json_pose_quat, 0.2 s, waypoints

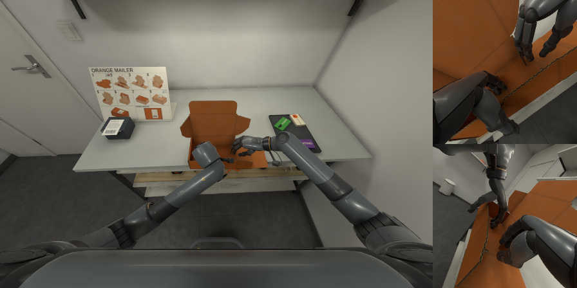R 526 -108 859, 14 42 -90, 28 85 44, 14, tips 17 31 124, 25 62 125, 6 62 124, -14 62 121. L 477 22 843, -10 1 -100, -100 -1 10, 77, tips 16 0 124, 28 -93 125, 6 -93 124, -17 -93 121. Base. Head 0 52. Camera 121 -1 1444, 62 0 -79, 0 -100 0
{"right": {"position": [0.526, -0.108, 0.859], "rotation": [0.035, 0.154, 0.962, 0.224], "gripper": 0.014, "thumb": [0.017, 0.031, 0.124], "index": [0.025, 0.062, 0.125], "middle": [0.006, 0.062, 0.124], "ring": [-0.014, 0.062, 0.121]}, "left": {"position": [0.477, 0.022, 0.843], "rotation": [0.029, 0.708, -0.704, -0.038], "gripper": 0.077, "thumb": [0.016, 0.000, 0.124], "index": [0.028, -0.093, 0.125], "middle": [0.006, -0.093, 0.124], "ring": [-0.017, -0.093, 0.121]}, "base": [0.000, 0.000, 0.000], "head": [-0.001, 0.908]}

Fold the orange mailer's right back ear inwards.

{"right": {"position": [0.527, -0.077, 0.859], "rotation": [0.028, 0.156, 0.969, 0.188], "thumb": [0.017, 0.032, 0.123], "ring": [-0.013, 0.062, 0.121]}, "left": {"position": [0.476, 0.023, 0.831], "rotation": [0.046, 0.705, -0.706, -0.053], "gripper": 0.081, "middle": [0.006, -0.104, 0.125], "ring": [-0.016, -0.093, 0.121]}, "head": [-0.002, 0.907]}
